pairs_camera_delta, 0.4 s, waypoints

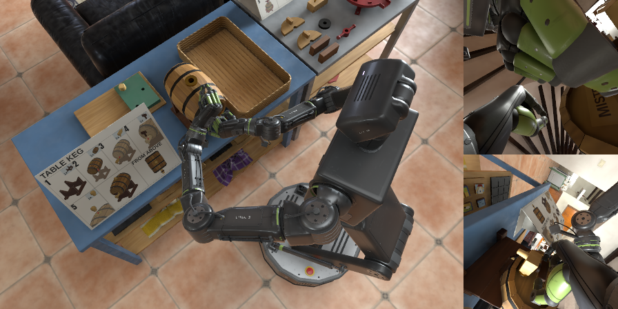R -61 -135 1295, -61 -60 52, -77 60 -21, 22, tips 16 21 107, 17 72 108, 6 45 64, -10 42 57, -22 41 52. L -88 -226 1176, -25 -96 10, -91 27 30, 0, tips 15 -40 123, 18 -51 125, 6 -44 68, -10 -41 61, -21 -40 55. Base. Camera 2035, -4 -41 -91

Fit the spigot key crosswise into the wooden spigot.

R: position x=+0 y=+2 z=+5 grip=-15 thumb thumb_x=+1 thumb_y=+4 thumb_z=-1 index index_x=+1 index_y=-4 index_z=-1 middle middle_x=+0 middle_y=+0 middle_z=+0 ring ring_x=+0 ring_y=+0 ring_z=+0 little little_x=+0 little_y=+0 little_z=+0 | L: position x=+0 y=+0 z=+0 thumb thumb_x=+0 thumb_y=-3 thumb_z=-1 index index_x=+0 index_y=+3 index_z=-1 middle middle_x=+0 middle_y=+0 middle_z=+1 ring ring_x=+0 ring_y=+0 ring_z=+0 little little_x=+0 little_y=+0 little_z=+0 | base forward=+0 left=+0 turn_left=+0.0
